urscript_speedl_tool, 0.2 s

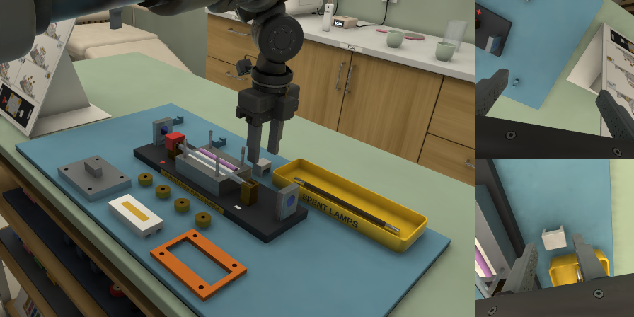R 71 350 680, 0 100 0, 70 0 71, 44. L -259 160 808, 0 100 0, -87 0 49, 110. Camera 1258, 3 48 88, 100 -7 0

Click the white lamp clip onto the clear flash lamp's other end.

speedl(in_tool([0.000, 0.000, 0.031, 0.00, 0.00, 0.00]), a=5) # right
rq_move(153) # right
speedl(in_tool([0.000, 0.000, 0.000, 0.00, 0.00, 0.00]), a=5) # left
rq_move(0) # left
